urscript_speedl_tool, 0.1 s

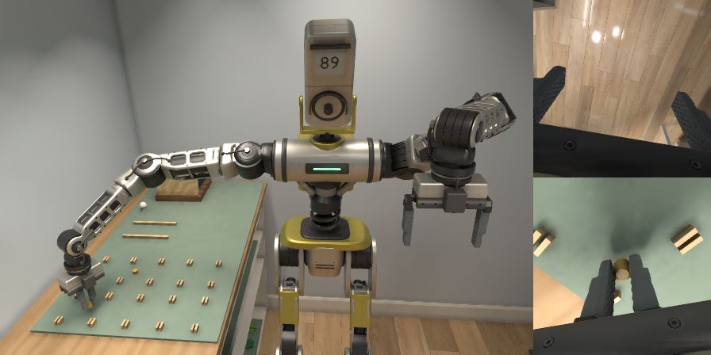R -553 818 970, 0 100 0, 60 0 80, 17. L 298 429 651, 0 100 0, 99 0 -11, 110. Base. Camera 860, -2 41 91, 100 4 0

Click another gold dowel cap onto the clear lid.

speedl(in_tool([0.066, 0.049, -0.191, 0.00, 0.00, 0.00]), a=5) # right
rq_move(254) # right
speedl(in_tool([0.000, 0.000, 0.000, 0.00, 0.00, 0.00]), a=5) # left
rq_move(0) # left
set_base([0.000, 0.000, 0.00])
